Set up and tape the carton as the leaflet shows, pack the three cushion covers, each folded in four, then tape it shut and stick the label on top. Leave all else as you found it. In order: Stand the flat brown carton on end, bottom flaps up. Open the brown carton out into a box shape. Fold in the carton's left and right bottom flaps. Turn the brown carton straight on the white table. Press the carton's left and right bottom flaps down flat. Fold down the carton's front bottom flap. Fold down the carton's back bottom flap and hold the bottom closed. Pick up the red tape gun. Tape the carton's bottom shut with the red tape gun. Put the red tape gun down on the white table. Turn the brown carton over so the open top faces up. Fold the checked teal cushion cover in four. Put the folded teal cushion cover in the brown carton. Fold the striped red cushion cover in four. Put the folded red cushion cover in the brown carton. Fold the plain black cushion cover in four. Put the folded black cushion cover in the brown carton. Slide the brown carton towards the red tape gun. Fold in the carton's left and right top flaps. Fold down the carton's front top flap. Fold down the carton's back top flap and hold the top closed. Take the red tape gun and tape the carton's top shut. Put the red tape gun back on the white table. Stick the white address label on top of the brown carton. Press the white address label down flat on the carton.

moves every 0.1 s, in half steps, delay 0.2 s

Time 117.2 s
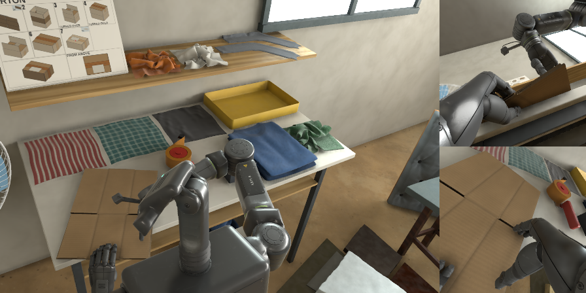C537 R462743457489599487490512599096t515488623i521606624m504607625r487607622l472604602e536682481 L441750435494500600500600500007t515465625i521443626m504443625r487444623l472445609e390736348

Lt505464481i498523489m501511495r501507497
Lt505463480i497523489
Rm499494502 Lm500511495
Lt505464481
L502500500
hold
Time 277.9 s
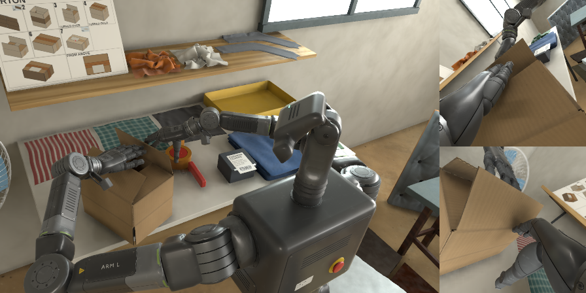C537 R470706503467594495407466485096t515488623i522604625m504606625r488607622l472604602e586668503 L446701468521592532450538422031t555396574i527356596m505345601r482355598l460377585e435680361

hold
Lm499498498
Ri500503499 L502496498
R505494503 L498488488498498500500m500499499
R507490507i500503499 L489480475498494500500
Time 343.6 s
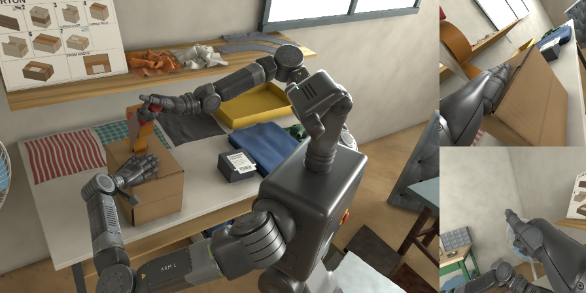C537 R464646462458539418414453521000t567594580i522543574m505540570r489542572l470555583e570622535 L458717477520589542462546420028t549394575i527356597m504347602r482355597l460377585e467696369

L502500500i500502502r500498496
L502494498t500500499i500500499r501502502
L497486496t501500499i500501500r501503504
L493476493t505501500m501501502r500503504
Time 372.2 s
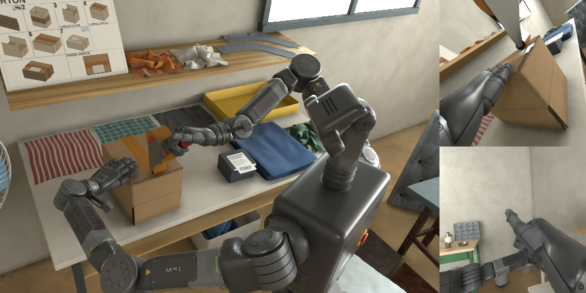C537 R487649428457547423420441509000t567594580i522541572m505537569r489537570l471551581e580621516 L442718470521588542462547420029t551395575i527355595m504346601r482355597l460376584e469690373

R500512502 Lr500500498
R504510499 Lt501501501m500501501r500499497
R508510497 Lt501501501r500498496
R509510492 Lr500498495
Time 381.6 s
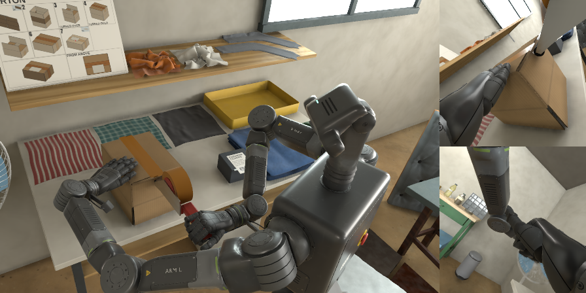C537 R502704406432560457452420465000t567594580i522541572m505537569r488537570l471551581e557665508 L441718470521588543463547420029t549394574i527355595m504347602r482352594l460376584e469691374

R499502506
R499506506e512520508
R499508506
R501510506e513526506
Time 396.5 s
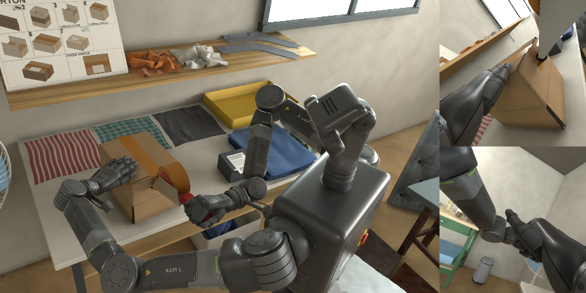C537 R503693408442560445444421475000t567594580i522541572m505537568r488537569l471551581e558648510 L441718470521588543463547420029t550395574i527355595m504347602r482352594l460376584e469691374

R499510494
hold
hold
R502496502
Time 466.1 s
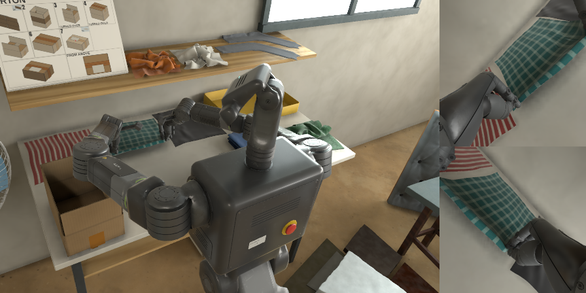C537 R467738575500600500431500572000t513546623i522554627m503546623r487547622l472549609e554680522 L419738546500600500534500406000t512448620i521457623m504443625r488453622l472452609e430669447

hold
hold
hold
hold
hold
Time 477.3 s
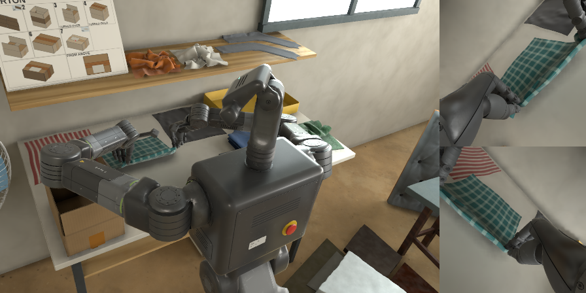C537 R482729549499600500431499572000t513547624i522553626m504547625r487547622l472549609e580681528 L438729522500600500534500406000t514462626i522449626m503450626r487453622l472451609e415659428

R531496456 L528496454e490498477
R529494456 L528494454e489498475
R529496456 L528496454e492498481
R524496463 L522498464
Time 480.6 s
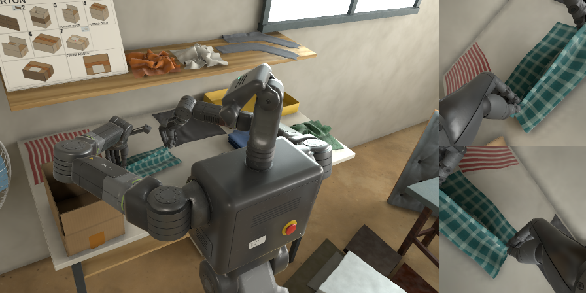C537 R471736559514598489423518561000t514547624i523555627m504547625r487547622l472549609e557680524 L431738525511597478542476412000t515462626i522449626m503450626r487453622l472451609e422664439

R488524523 L484516511
R491520518 L487514508
R496516513 L491510504
R502508510
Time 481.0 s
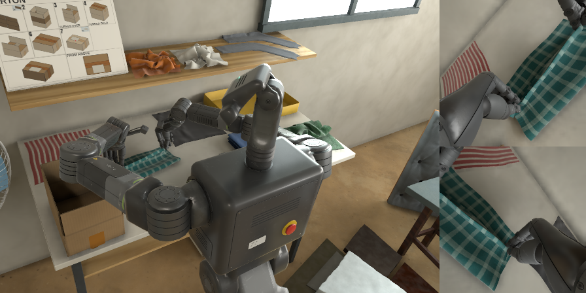C537 R467741563514598489423518561000t514547624i523555627m504547625r487547622l472549609e550681521 L428742528511597478542475413000t515462626i522448626m503450626r487453622l472451609e425666442

L498500498
hold
L497500496
R505498503i497484494l500501500 Lt502476492
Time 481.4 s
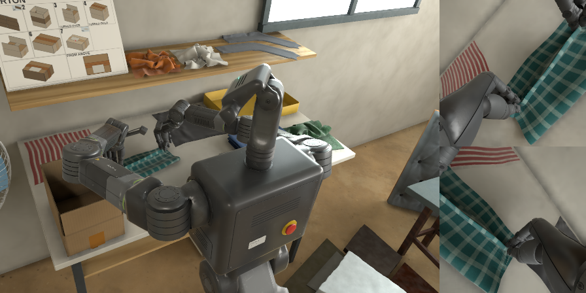C537 R466743564513598489423517561000t514547624i523555627m504547625r487547622l472549609e549681520 L428743529511597478542476412000t515462626i522449626m503450626r487453622l472451609e425667442

R502496502503500504500t502504497i498492497m500505500r499507501l498506501 L498498498505500503500t502486495i499503498m501499498r499493501l498494501
R500496500505500505500t501485501i498509500m500515502r499517501l498517502 L500496502507500505500t501506499i500487501m501488500r499484502l497483502
Rt501474501i499519500m499525503r499525501l499524500 Lt500520499i499478500m501478501r499475501l500473500
Rt501474501i499521498m500524501r500518500l502522499 Lt500523499i499479499m501477500r500477500
R502496498m500515499r502509499 Lt500516499i500486498m500487499r501488498
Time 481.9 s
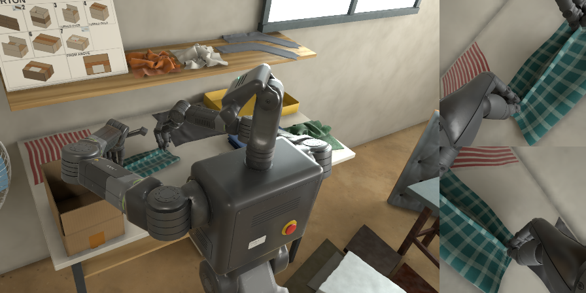C537 R466743565512599491423514562003t515539624i522558627m504556625r486559623l470561611e550682520 L428743529509598481542479412006t515463625i521442627m504442626r486441623l470439611e424667441

Rt500493499i499506499r501506499l502506499 Lt500506499m500495498r501495498l501496499
L504496499
Ri500499500 Lm500499500
hold
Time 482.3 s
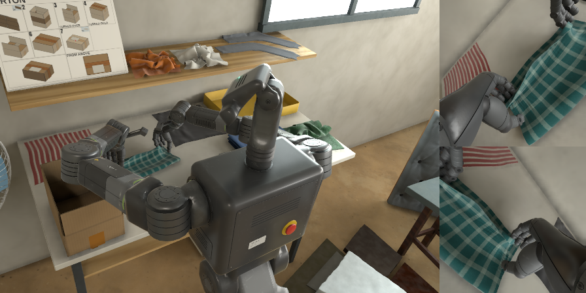C537 R466743565511599491423514562044t515518624i521577625m504576625r487575622l472578609e551682520 L427743529509598481542479412044t515483624i521424625m504424625r487424621l472422610e424667441

hold
hold
hold
R493496507503500506500e494494499 L491496508507500503500
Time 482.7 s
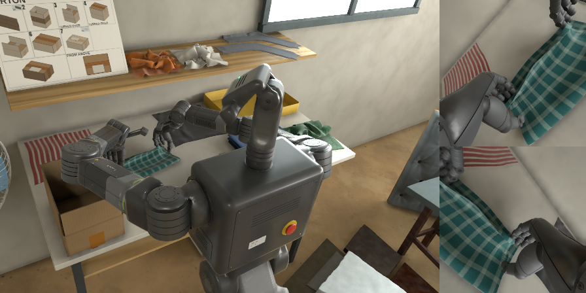C537 R466743565511599491422514562044t515517624i521576626m504576625r487577622l473579609e551682520 L428743529509598481542479412045t515483624i521423625m504423625r487423621l472422609e424667441

R484496515508500509500 L482496515511500506500
R483494519508500511500 L479496520513500506500
R485494517508500509500 L482494522513500506500e505500505
R487492517506502509500 L484492521514502508500e503498504
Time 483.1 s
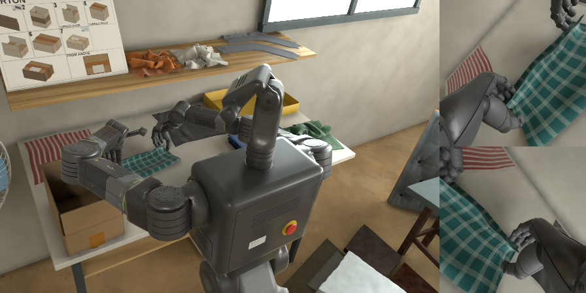C537 R464743567507600495422509562044t515517624i521576625m504576625r487577622l473579609e550681520 L425743532506599486543485411045t515483624i521423625m504423625r487423621l472422609e424667441

R489490516505502507500 L484488521514502508500e502500502
R490486514505504505500 L485486519513504506500e500502500
R490478510505504505500 L487480517511506504500
R499474506503506504500 L493476507507506503500
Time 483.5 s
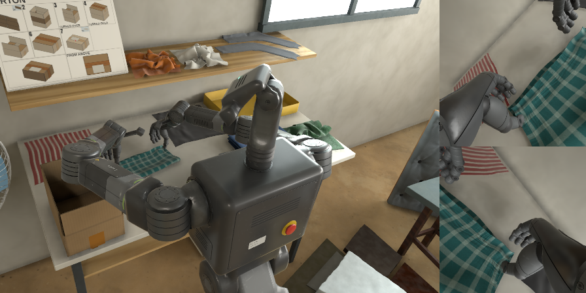C537 R460741571502600498422503563044t515517624i521576625m504576625r487577622l473579609e547681519 L421741537502600496542495409045t515483624i521423625m504423625r487423621l472422609e425667442

R508470501 L500468502504504501500
R515468495500504500500 L506468497
R517470493 L509470492500502500500
R519470492500502500500 L510470490
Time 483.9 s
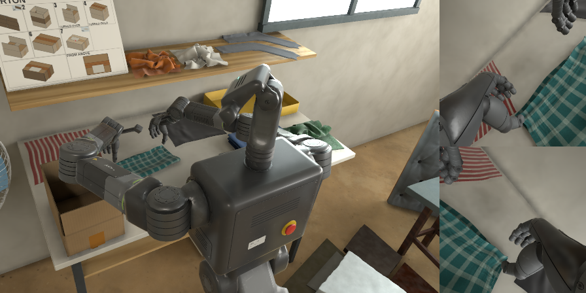C537 R460735572500600500425500566044t515517624i521576625m504576625r487577622l473579609e549679521 L419736539500600500539500408045t515483624i521423625m504423625r487423621l472422609e423665440

R521472490500502500500 L512470490500502500500
R520472488 L512474488
R521474490500502500500 L512476486500502500500
R513484494 L508484490
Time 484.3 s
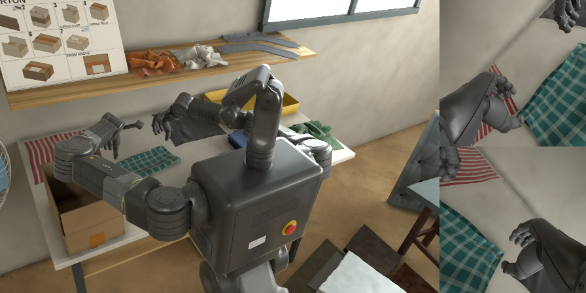C537 R464730570500600500426500567044t515517624i521576625m504576625r487577622l473579609e556677524 L421730537500600500537500407045t515483624i521423625m504423625r487423621l472422609e421662438

L503492495
R502498498
hold
L504498499t500503500i500497500m500497500r500496500l500496500
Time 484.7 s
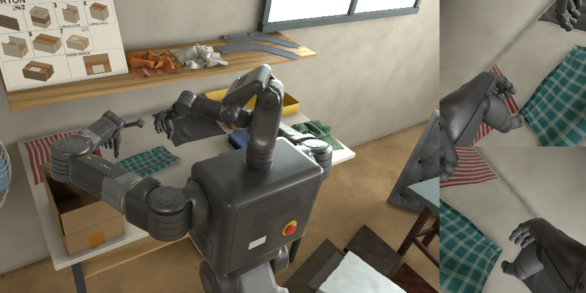C537 R466728570500600500426500568044t515517624i521576625m504576625r487577622l473579609e558677525 L422728536500600500537500407045t515483624i521423625m504423625r487423621l472422609e420661436

R508494499 L508498499500506500500t500508500i500491500m500491500r500491500l500491500
R516490499 L514498499500516500500t500510500i500490500m500490500r500490500l501493500
R522488500 L521498502500524500500
R526486499 L525498506500530500500l501499500e505500505
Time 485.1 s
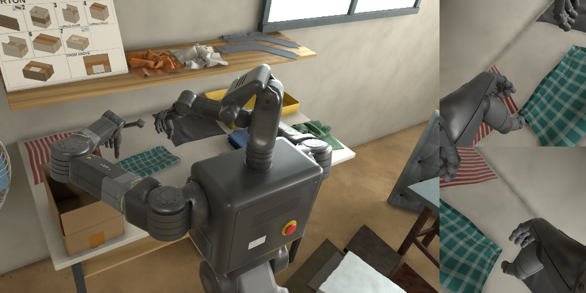C537 R466728570500600500426500568044t515517624i521576625m504576625r487577622l473579609e558677525 L423728536500600500534500406056t515488624i521417625m504417625r487417621l472414609e420661436

R530484499 L527498505500534500500
R532484496 L527496505500534500500l500498500
R532486496 L529500505500534500500l500498500
R532486496 L527498505502534500500
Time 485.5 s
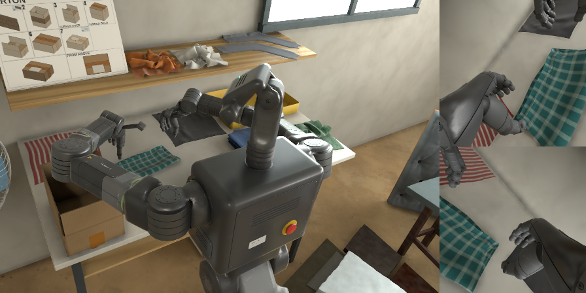C537 R473725570500600500426500567044t515517624i521576625m504576625r487577622l473579609e566676527 L429728537500600500509500400066t515494624i521413625m504413625r487413621l473412609e421662437

R532486496e530492509 L527498505502534500500
R531488494e530492509 L527498505500534500500
R530488495e529494505 L527500505500534500500
R531492494 L527502505500534500500
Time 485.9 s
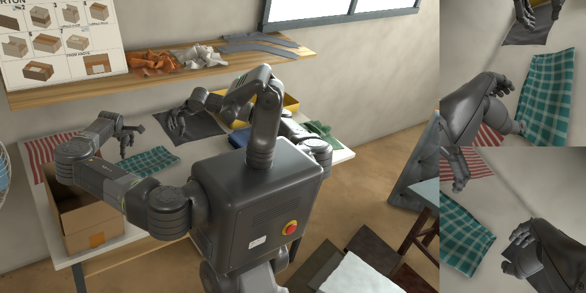C537 R478722569500600500426500568044t515517624i521576625m504576625r487577622l473579609e571675529 L434728539500600500487500401066t515494624i521413625m504413625r487413621l473411609e422664438

R531492492 L525504506500532500500
R531492492 L525510506500534500500
R531490492 L525514506500534500500
R531492490 L525516506500534500500
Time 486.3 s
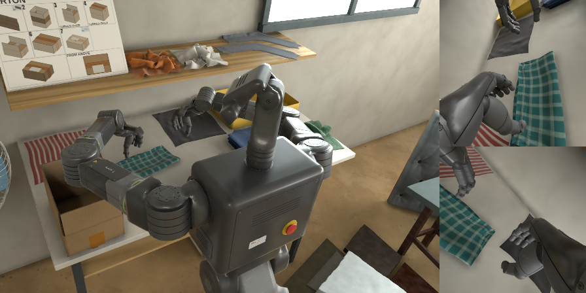C537 R486721568500600500426500568044t515517624i521576625m504576625r487577622l473579609e580675530 L440730540500600500460500409066t515494624i521413625m504413625r487413621l473411609e426669443

R528494489 L523518506500534502500
R530494488 L523520506500534502500
R530494488 L523522506500532500500
R528494489 L523522504500532500500
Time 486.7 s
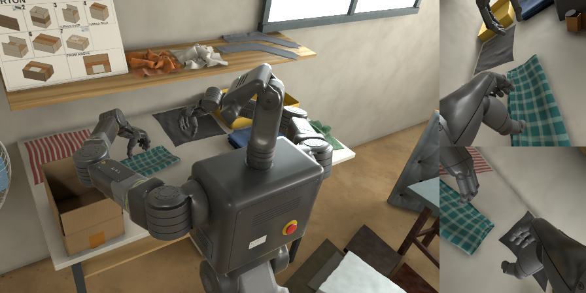C537 R491720566500600500426500568044t515517624i521576625m504576625r487577622l473579609e585675530 L444734542500600500440500420066t515494624i521413625m504413625r487413621l473411609e431673447

R523496490 L519518503500528500500
R517498491 L513512502502520500500
L506506499
L502500498500502500500
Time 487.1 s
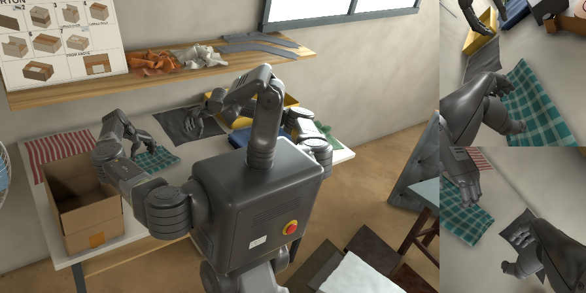C537 R497719564500600500426500568044t515517624i521576625m504576625r487577622l473579609e592675529 L449739543500600500424500435066t515494624i521413625m504413625r487413621l473411609e442676456

hold
R500496498
hold
hold
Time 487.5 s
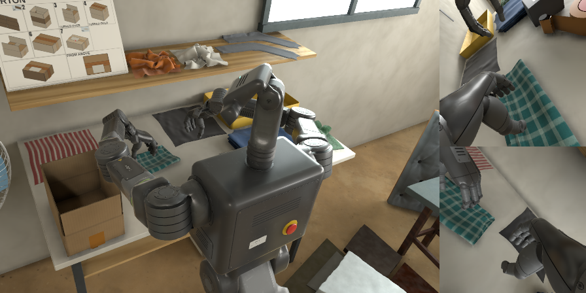C537 R497719564500600500426500567044t515517624i521576625m504576625r487577622l473579609e592675529 L449739544500600500423500436066t515494624i521413625m504413625r487413621l473411609e444676457

hold
L499496494
hold
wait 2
L501506496
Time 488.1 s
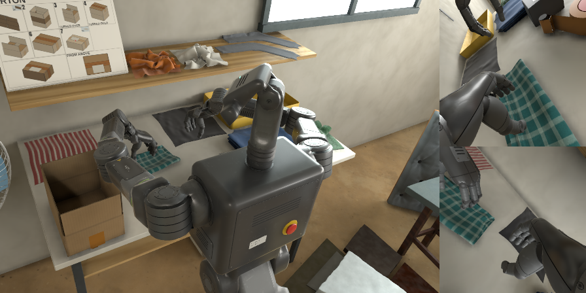C537 R497719564500600500426500567044t515517624i521576625m504576625r487577622l473579609e592675529 L449739543500600500423500436066t515494624i521413625m504413625r487413621l473411609e443676456

L501516496
L499520496
L500518498
L502516498
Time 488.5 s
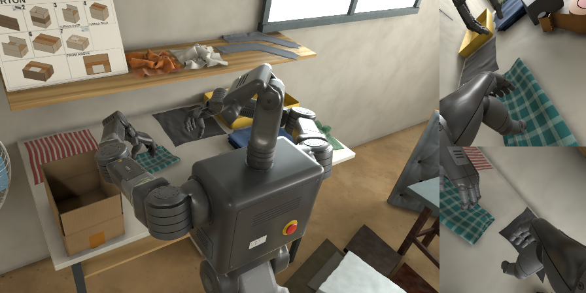C537 R497719564500600500426500568044t515517624i521576625m504576625r487577622l473579609e592675529 L449742543500600500423500436066t515494624i521413625m504413625r487413621l473411609e445678457

L501518496
L499518496
L502516498
L502508498
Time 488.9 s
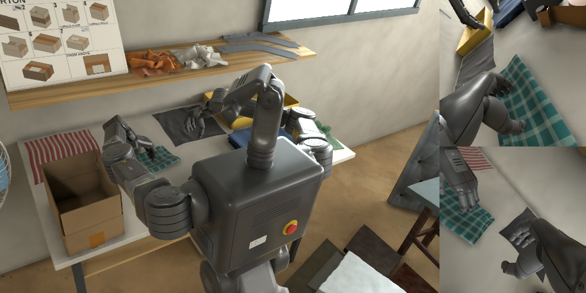C537 R497719564500600500426500568044t515517624i521576625m504576625r487577622l473579609e592675529 L449747543500600500423500436066t515494624i521413625m504413625r487413621l473411609e448679459

hold
L499502494
hold
hold
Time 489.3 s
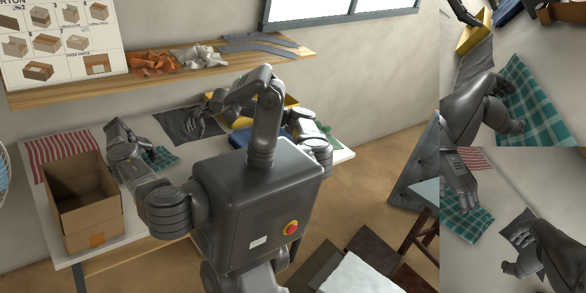C537 R497719564500600500426500567044t515517624i521576625m504576625r487577622l473579609e592675529 L449747544501600500423501436066t515494624i521413625m504414625r487413621l473411609e450679460

Lt500496500i500504500m500502500r500503500l499500500
Lt500494500i500506500m500505500r500506500l499503500
Lt500494500i500506500l500502500
Lt500494500i500506500m500505500r500505500l500500499
Lt500495500i500506500m500505500r500505500
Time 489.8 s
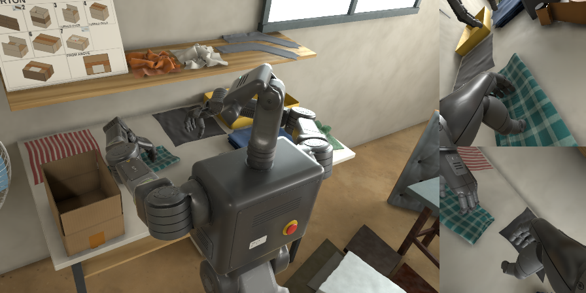C537 R497719564500600500426500567044t515517624i521576625m504576625r487577622l473579609e592675529 L449747544501600500423501436060t515491624i521416625m504416625r487417621l473416611e450679460

Lt500495500r500505500l499497498
Lt500495500i500505500m500504500r500505500l499492498
Lt500495500i500505500m500504500r500505500
Lt500495500m500504500r500505500
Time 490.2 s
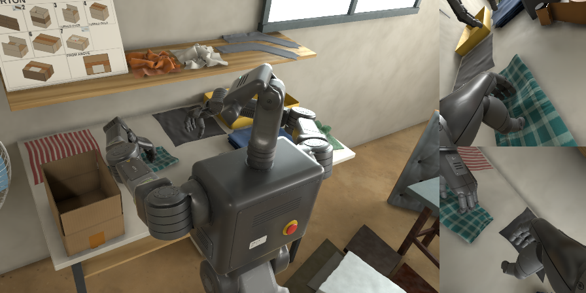C537 R497719564500600500426500567044t515517624i521576625m504576625r487577622l473579609e592675529 L449747544500600500423500436052t515488624i521421625m504421625r487423621l473417611e450679460

Lt500495500i500504500m500504500r500505500
Lt500495500i500505500m500504500r500505500
Lm500504500r500505500
Lt500496500i500504500m500504500r500505500
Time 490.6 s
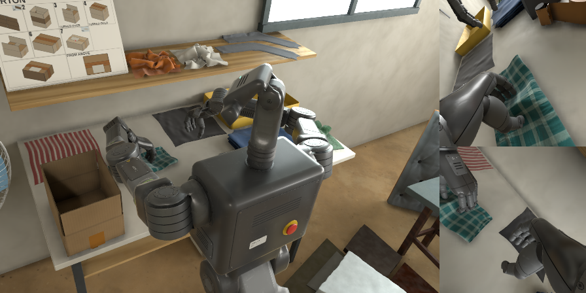C537 R497719564500600500426500567044t515517624i521576625m504576625r487577622l473579609e592675529 L449747544500600500423500436044t515484624i521425625m504425625r487429621l472410609e450679460

Lt500496500i500504500m500504500r500505500
Lt500495500i500504500m500504500r500505500
Li500505500m500504500r500505500
Lt501495500i500505500m500504500r500505500
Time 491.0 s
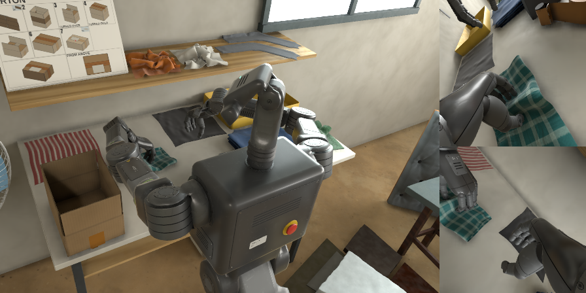C537 R497719564500600500426500567044t515517624i521576625m504576625r487577622l473579609e592675529 L449747544500600500423500436038t515482624i521429625m504429625r487435621l472410609e450679460

Lt501495500i500505500m500504500r500505500
Lt500495500i500505500m500504500r500505500
Lt500495500i500506500m500504500r500505500
Lt500494500i500506500m500504501r500505500
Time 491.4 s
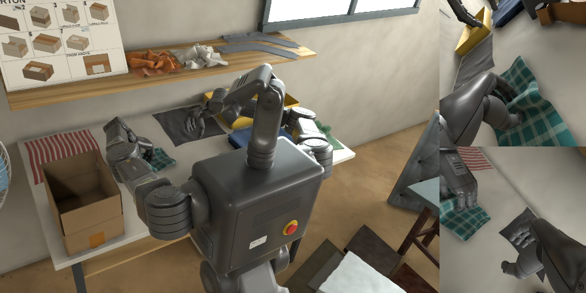C537 R497719564500600500426500567044t515517624i521576625m504576625r487577622l473579609e592675529 L449747544500600500423500436028t515478625i521434626m504435625r487442622l472410609e450679460

Lt500494500i500506500m500504501r500505500
Lt500494500i500507500m500505500r500505500
Lt500494500i500507500m500506500r500506500
Lt500493499i500508499m500506499
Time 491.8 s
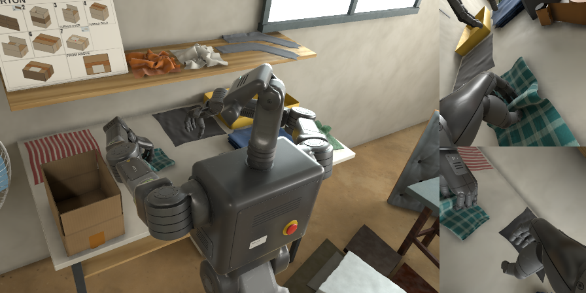C537 R497719564500600500426500568044t515517624i521576625m504576625r487577622l473579609e592675529 L449747544500600500423500436019t515473625i521439626m504440626r487447622l472410609e450679460

Lt500493500i500508499m500506500
Lt500494500i499507499m500505500
Lt500498499i499506498m500505500
Lt501495498i499504499m500501499
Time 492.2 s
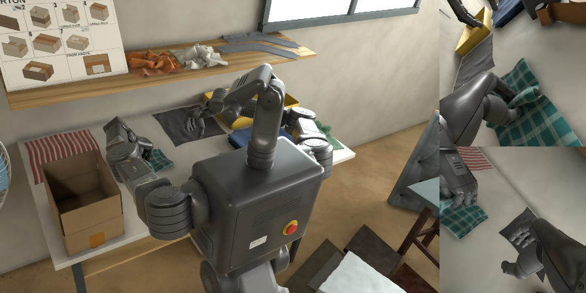C537 R497719564500600500426500567044t515517624i521576625m504576625r487577622l473579609e592675529 L449747544500600500423500436006t515468625i522447626m504447625r487452622l472410609e450679460

Lt501486496i499507498m500503498
Lt502479493i499510496m500504497
Lt503475491i499513495m500506497l500501500
hold
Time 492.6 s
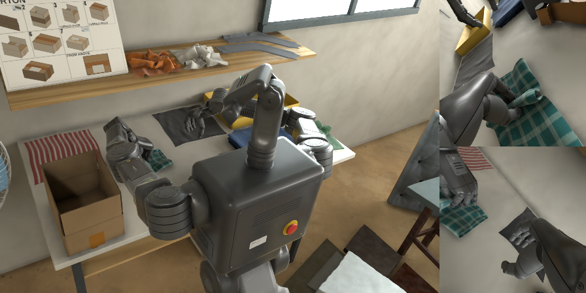C537 R497719564500600500426500567044t515517624i521576625m504576625r487577622l473579609e592675529 L449747544500600500423500436003t514468625i521451625m504449625r487453622l472410609e450679460

hold
Ll500502500
hold
hold
Ll500502500
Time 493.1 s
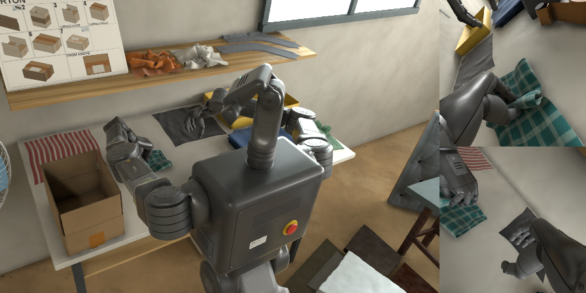C537 R497719564500600500426500567044t515517624i521576625m504576625r487577622l473579609e592675529 L449747544500600500423500436002t514467625i522452625m503449625r487453622l472413609e450679460

hold
hold
Ll500502500
hold
hold
Ll500501500
Ll500501500
Ll500501500
Ll500501500
Ll500501500
Ll500502500
hold
hold
Ll501502500
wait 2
Ll500501500
hold
Ll500501500
Ll500501500
Ll500501500
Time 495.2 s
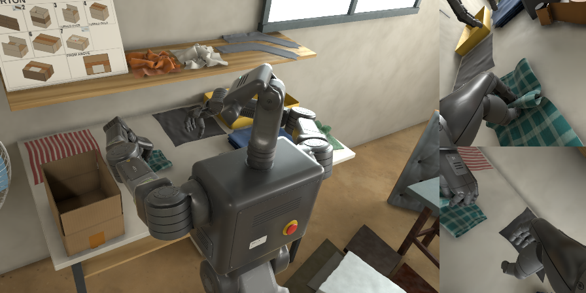C537 R497719564500600500426500567044t515517624i521576625m504576625r487577622l473579609e592675529 L449747544500600500423500436002t514467625i522452625m503449625r487453622l473423609e450679460

L499502494l500501500
L499494494l500501500
L499484494l500501500
L501470494l500501500
L503458491l500501500e460482481
L504454489l500501500
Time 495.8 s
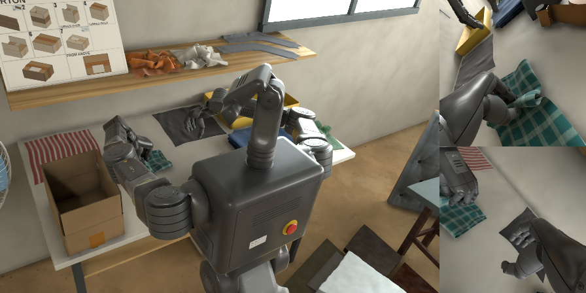C537 R497719564500600500426500567044t515517624i521576625m504576625r487577622l473579609e592675529 L449744543500600500423500436001t514467625i522452625m503450625r487453622l472424609e446679458

L502452489l500501500
L504454489l500501500
L504454489500502500500l500501500
L506456487l500501500
